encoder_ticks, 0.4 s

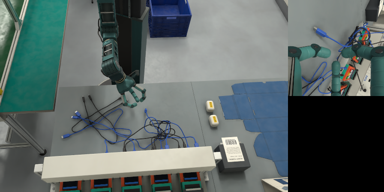R joints -27 -11 115 24 -105 -17, 301 246 97, 26 72 -64, 65 36 67, 24, tips 0 -20 137, 18 10 136, -17 10 137. Torso joints 752. Base. Camera 838 427 1086, -50 -15 -85, -35 94 4
1744,1921,3352,2317,852,1858,24,0,-20,137,18,10,136,-17,10,137,752,0,0,2048

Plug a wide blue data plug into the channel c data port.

1775,1950,3314,2273,868,1626,24,0,-21,137,18,10,136,-18,10,137,752,0,0,2048
